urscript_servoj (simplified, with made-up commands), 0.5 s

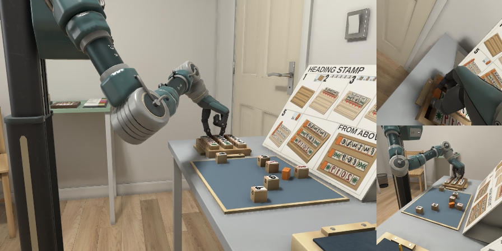R joints 27 26 -56 116 6 -87 57, 470 -8 37, 1 0 -100, 100 5 1, 13, tips 16 28 124, 15 66 126, 7 45 63, -10 43 56, -22 42 51. Torso joints 727. Base. Camera 196 -936 263, 19 96 -20, 98 -19 0
servoj([0.4777, 0.4591, -0.9743, 2.0194, 0.1115, -1.5109, 0.9972])
rq_move(222)
set_thumb([0.016, 0.028, 0.124])
set_index([0.015, 0.066, 0.126])
set_middle([0.007, 0.045, 0.063])
set_ring([-0.010, 0.043, 0.056])
set_little([-0.022, 0.042, 0.051])
set_torso([0.727])
set_base([0.000, 0.000, 0.0000])

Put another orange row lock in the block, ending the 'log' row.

servoj([0.4867, 0.4587, -0.9652, 2.0399, 0.1257, -1.5395, 0.9906])
rq_move(208)
set_thumb([0.016, 0.025, 0.124])
set_index([0.015, 0.070, 0.126])
set_middle([0.007, 0.044, 0.063])
set_ring([-0.010, 0.044, 0.056])
set_little([-0.021, 0.041, 0.052])
